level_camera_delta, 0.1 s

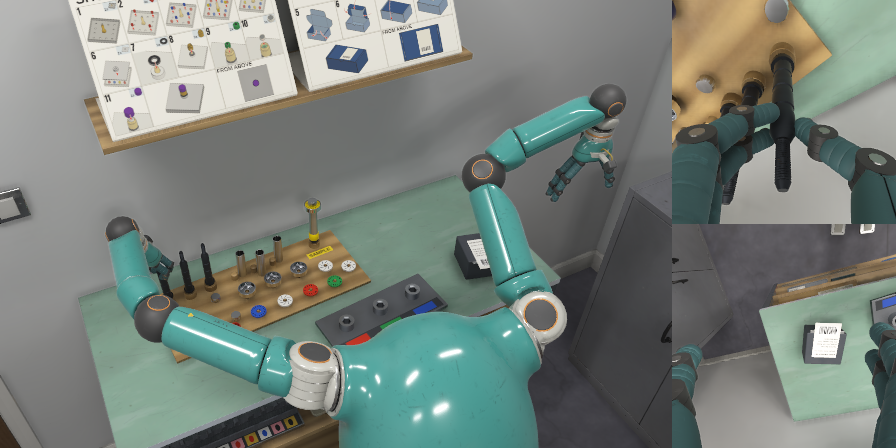R 568 971 1204, 0 100 0, -97 0 -26, 126, tips 0 -75 146, 12 74 147, -12 74 147. L -474 1233 1194, 11 93 36, -95 -1 31, 11, tips 0 16 145, 12 -12 146, -12 -14 147. Base. Camera 1376, -1 67 74, 100 1 0

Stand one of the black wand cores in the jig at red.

R500500500 L504477498500500500489t500488495i500507497m500510496 B500500500
